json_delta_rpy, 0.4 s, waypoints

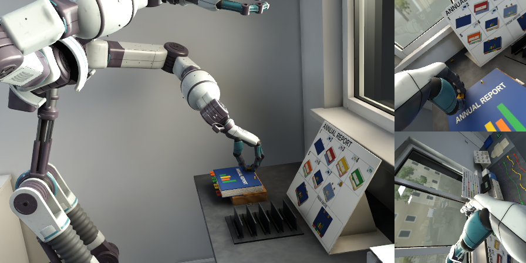R 625 -441 738, 95 30 -1, 27 -87 -41, 119, tips 21 -14 152, 30 130 154, 6 130 155. L 676 38 80, 0 0 -100, -100 9 0, 11, tips 22 -42 152, 35 -73 155, 8 -74 154. Base. Camera 396 -1630 740, 5 96 -28, 99 -9 -10

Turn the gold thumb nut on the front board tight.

{"right": {"position": {"x": 0.5, "y": 0.4, "z": -0.1}, "thumb": {"thumb_x": -0.1, "thumb_y": 0.1, "thumb_z": 0.0}}, "left": {"position": {"x": 0.8, "y": 0.0, "z": 1.7}, "rotation": {"roll": 0.0, "pitch": -0.1, "yaw": -0.4}, "grip": 0.11, "thumb": {"thumb_x": -0.3, "thumb_y": 1.0, "thumb_z": 0.0}, "index": {"index_x": 0.0, "index_y": -1.1, "index_z": 0.0}, "middle": {"middle_x": 0.0, "middle_y": -1.3, "middle_z": 0.1}}, "base": {"forward": 0.0, "left": 0.1, "turn_left": 0.0}}
